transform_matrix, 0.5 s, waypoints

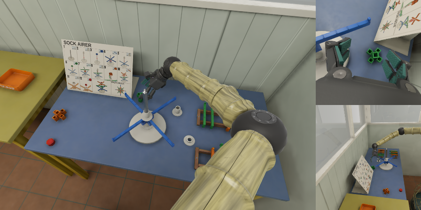R 847 -82 852, -13 60 -79, 98 19 -1, 94. Camera 273 -302 1552, 58 14 -80, 25 -97 1
matrix: -0.145 0.981 -0.130 0.847 0.777 0.194 0.599 -0.082 0.613 -0.014 -0.790 0.852; gripper: 0.094

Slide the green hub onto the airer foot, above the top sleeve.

matrix: 0.164 0.977 0.139 0.880 0.736 -0.215 0.642 -0.055 0.657 -0.003 -0.754 0.824
